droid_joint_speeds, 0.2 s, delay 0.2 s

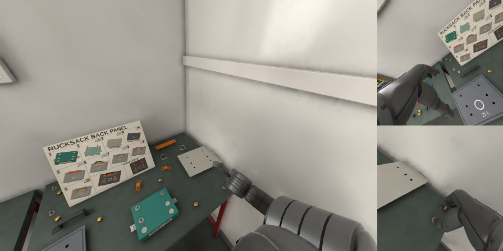R joints -33 36 14 135 1 -87 95, 269 -432 896, 29 7 -96, 24 -97 0, 11, tips 15 28 125, 15 65 126, 7 44 74, -10 40 66, -22 40 59. L joints -18 113 21 124 80 -53 53, 413 327 1140, 0 0 -100, -100 0 0, 96, tips 15 12 123, 21 -106 124, 4 -106 125, -13 -107 122, -28 -104 102. Torso joints 384. Base. Head -35 33. Camera 62 -51 1496, 69 -48 -54, -57 -82 0

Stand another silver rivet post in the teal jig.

[-0.01, -0.06, -0.07, -0.11, -0.09, 0.13, 0.02, 0.88, 0.000, 0.000, 0.000, 0.000, 0.000, 0.000, 0.000, 0.000, 0.000, 0.000, 0.000, 0.000, 0.000, 0.000, 0.000, 0.00, 0.00, 0.00, 0.00, 0.00, 0.00, 0.00, 0.00, 0.000, 0.000, 0.000, 0.000, 0.000, 0.000, 0.000, 0.000, 0.000, 0.000, 0.000, 0.000, 0.000, 0.000, 0.000, 0.000, 0.000, 0.000, 0.00, 0.00, 0.00]
